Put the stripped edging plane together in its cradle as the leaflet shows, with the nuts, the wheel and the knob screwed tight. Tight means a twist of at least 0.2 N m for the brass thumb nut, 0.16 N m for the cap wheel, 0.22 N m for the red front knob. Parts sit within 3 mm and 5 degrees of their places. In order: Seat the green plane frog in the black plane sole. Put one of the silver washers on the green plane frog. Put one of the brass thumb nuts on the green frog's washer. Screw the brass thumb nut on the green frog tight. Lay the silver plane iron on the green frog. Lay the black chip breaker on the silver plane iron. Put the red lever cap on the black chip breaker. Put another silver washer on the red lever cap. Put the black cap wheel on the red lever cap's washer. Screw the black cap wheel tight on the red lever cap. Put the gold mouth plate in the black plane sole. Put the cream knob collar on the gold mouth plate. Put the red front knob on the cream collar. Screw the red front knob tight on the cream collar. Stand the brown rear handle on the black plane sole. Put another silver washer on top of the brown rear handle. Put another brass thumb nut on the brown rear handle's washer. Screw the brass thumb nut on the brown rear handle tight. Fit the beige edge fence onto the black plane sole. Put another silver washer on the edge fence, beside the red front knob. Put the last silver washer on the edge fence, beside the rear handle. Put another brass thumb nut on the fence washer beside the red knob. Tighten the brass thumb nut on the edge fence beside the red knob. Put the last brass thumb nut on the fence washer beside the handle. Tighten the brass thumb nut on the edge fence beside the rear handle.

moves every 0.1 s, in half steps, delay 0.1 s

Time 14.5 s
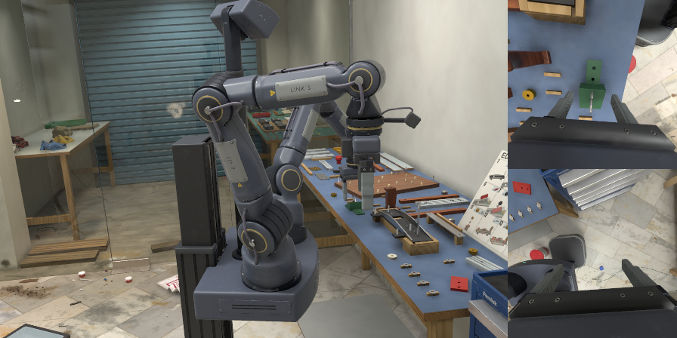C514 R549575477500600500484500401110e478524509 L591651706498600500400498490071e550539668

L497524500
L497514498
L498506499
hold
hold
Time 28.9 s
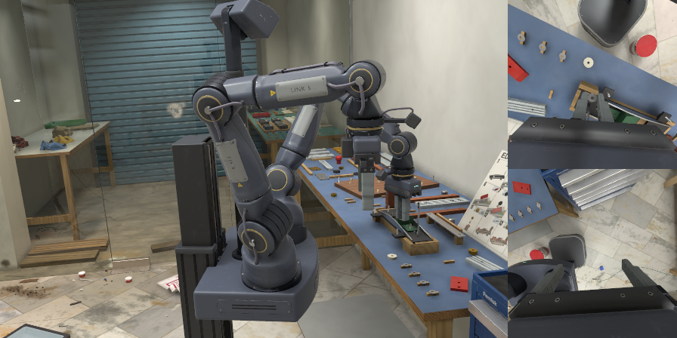C514 R549575477500600500484500401110e478524509 L605633601501600500455500589017e554530642

L496504560502472501500
L520512569500464500500
L548518565500464500500
L561524552500470500500
L556526536500478500500
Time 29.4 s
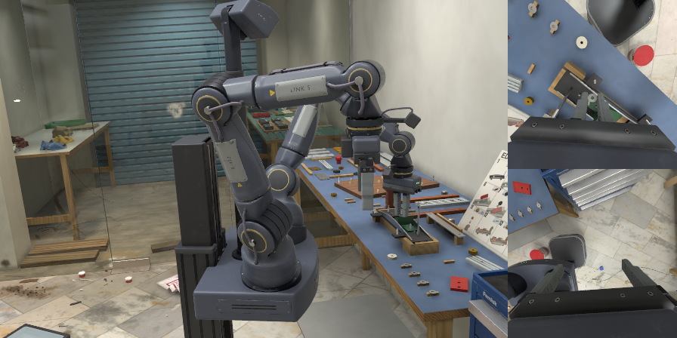C514 R549575477500600500484500401110e478524509 L612636616500600500433500574017e556532645

L535526517
L514524508501496498500
L500514503
hold
hold
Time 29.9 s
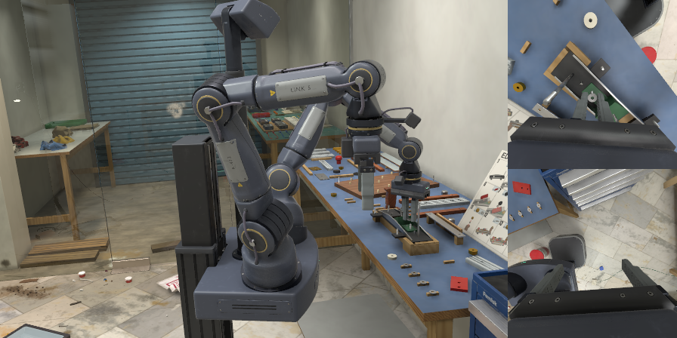C514 R549575477500600500484500401110e478524509 L617641619500600501429500570017e560535644

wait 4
L500500500
L502504501
L500508503
L502510504499500502500
L502510504
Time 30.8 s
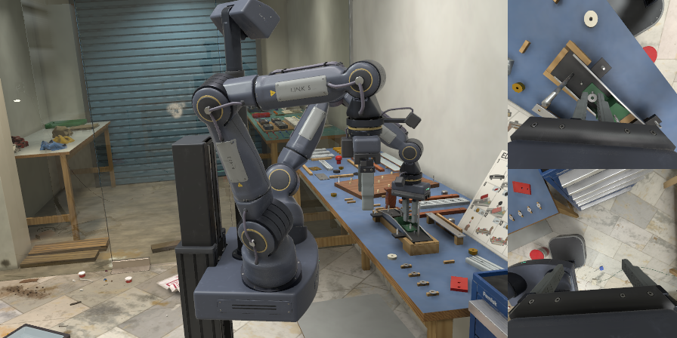C514 R549575477500600500484500401110e478524509 L617643619500600500429500570017e562535644

L500508503
L499508502
L499508502
L499508502
L497508500
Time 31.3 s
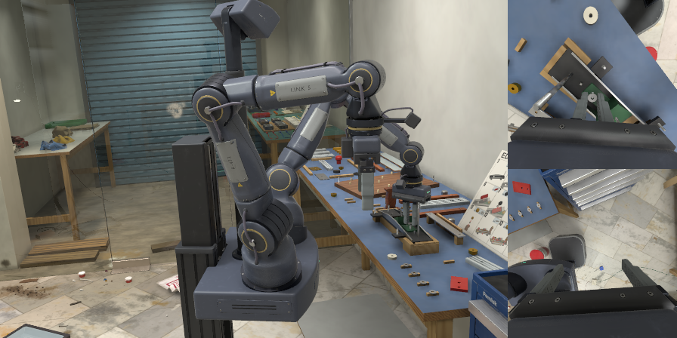C514 R549575477500600500484500401110e478524509 L618645619499600500429500570017e563536644

L497510500
L498510499
L500510500
L499510502
hold
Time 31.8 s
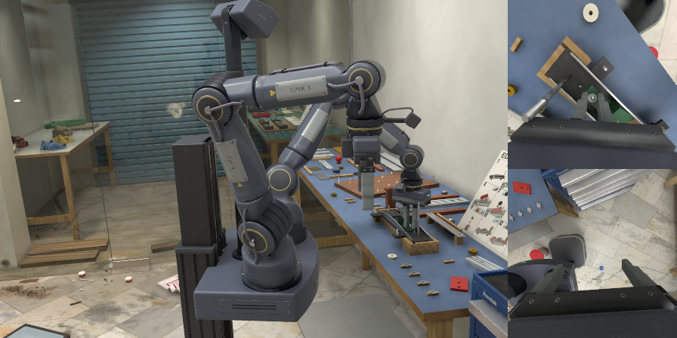C514 R549575477500600500484500401110e478524509 L618648619499600500429500570017e565537644

L497502500
hold
hold
hold
L499500502500500500515
L499500502500500500506
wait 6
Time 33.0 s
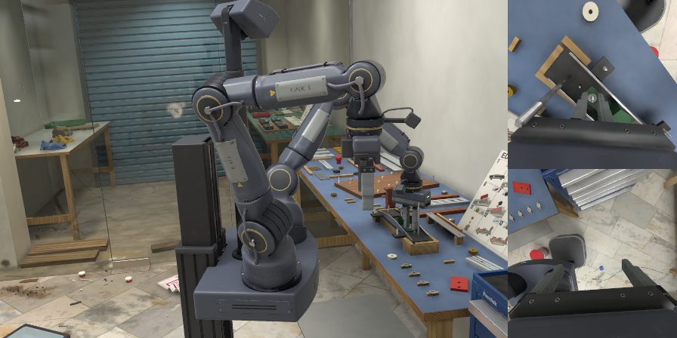C514 R549575477500600500484500401110e478524509 L618649619499600500429500570023e565538644

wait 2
L498496499
L498484499
L501468498498498499500
L514450488498492499500
L530440475500484500518
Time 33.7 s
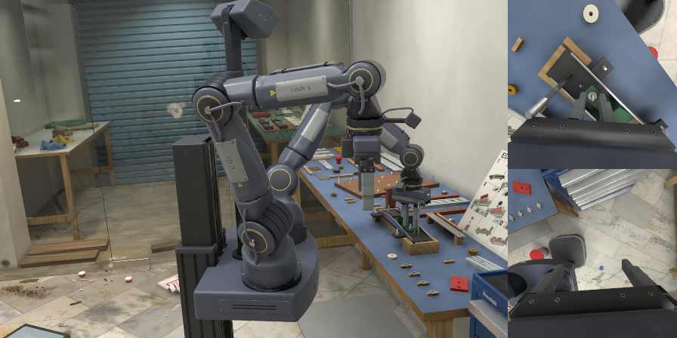C514 R549575477500600500484500401110e478524509 L618644619500600500428500570023e563536644

L550442458500476500500
L562452449500472500500
L562470449500472500500
L550484458500476500500
L537492468500482500500
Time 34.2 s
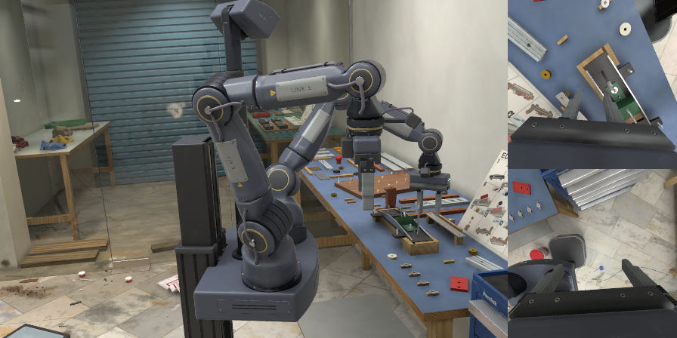C514 R549575477500600500484500401110e478524509 L633633607499600500414500551041e569539636

L528496476500486500500
L526502480501486498500
L534504473500484497500
L552514459498476499500
L565528449500470500500
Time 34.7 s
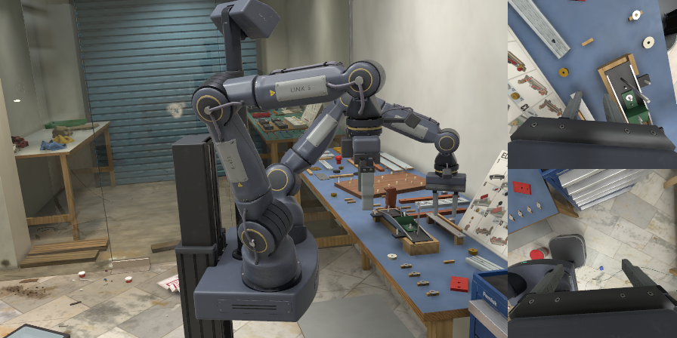C514 R549575477500600500484500401110e478524509 L643634599500600500407500537041e576545629

L563546448500470500500
L551556456498476499500
L535558471498482499500
L522552484500488497500
L511540493
